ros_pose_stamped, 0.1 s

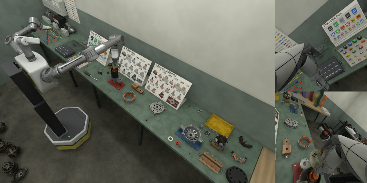R 602 -453 296, 0 0 -100, -71 -70 0, 39, tips 12 13 134, 16 88 136, 7 48 67, -11 47 60. L 432 459 304, 0 0 -100, -100 0 0, 104, tips 9 10 133, 25 -112 135, 6 -113 135, -11 -113 131. Base. Camera -158 -1369 1254, 50 43 -76, 66 -75 2
right_pose: {position: {x: 0.6021, y: -0.4525, z: 0.2964}, orientation: {x: -0.923, y: 0.386, z: -0.001, w: 0.000}}
right_gripper: {position: 0.0390}
right_thumb: {thumb_x: 0.0124, thumb_y: 0.0129, thumb_z: 0.1341}
right_index: {index_x: 0.0162, index_y: 0.0878, index_z: 0.1355}
right_middle: {middle_x: 0.0067, middle_y: 0.0484, middle_z: 0.0674}
right_ring: {ring_x: -0.0108, ring_y: 0.0469, ring_z: 0.0602}
left_pose: {position: {x: 0.4318, y: 0.4587, z: 0.3045}, orientation: {x: -0.707, y: 0.707, z: -0.002, w: 0.000}}
left_gripper: {position: 0.1037}
left_thumb: {thumb_x: 0.0088, thumb_y: 0.0099, thumb_z: 0.1331}
left_index: {index_x: 0.0249, index_y: -0.1125, index_z: 0.1348}
left_middle: {middle_x: 0.0065, middle_y: -0.1126, middle_z: 0.1353}
left_ring: {ring_x: -0.0114, ring_y: -0.1133, ring_z: 0.1313}
base: {forward: 0.0000, left: 0.0000, turn_left: 0.000}

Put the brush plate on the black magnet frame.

right_pose: {position: {x: 0.6017, y: -0.4534, z: 0.2965}, orientation: {x: -0.923, y: 0.386, z: 0.000, w: 0.001}}
right_gripper: {position: 0.0240}
right_thumb: {thumb_x: 0.0114, thumb_y: 0.0280, thumb_z: 0.1328}
right_index: {index_x: 0.0173, index_y: 0.0732, index_z: 0.1335}
right_middle: {middle_x: 0.0067, middle_y: 0.0485, middle_z: 0.0673}
right_ring: {ring_x: -0.0108, ring_y: 0.0470, ring_z: 0.0602}
left_pose: {position: {x: 0.4315, y: 0.4579, z: 0.3049}, orientation: {x: -0.707, y: 0.707, z: -0.001, w: 0.001}}
base: {forward: -0.0011, left: 0.0180, turn_left: 0.000}
